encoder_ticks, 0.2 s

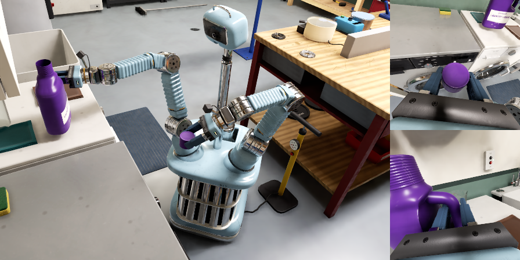R joints 35 -17 9 94 79 -34 83, 410 -645 211, 48 -88 -1, -88 -48 3, 26. L joints -2 3 34 91 14 50 140, 467 -54 112, 35 -74 -57, -91 -42 -1, 57. Torso joints 246. Camera 1284 164 845, -76 -18 -63, -27 96 6
2445,1854,2156,3119,2949,1661,2993,26,2020,2086,2432,3083,2202,2611,3646,57,246

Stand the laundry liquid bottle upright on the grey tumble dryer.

2443,1854,2156,3118,2941,1660,3017,0,2021,2085,2432,3086,2205,2610,3643,47,247
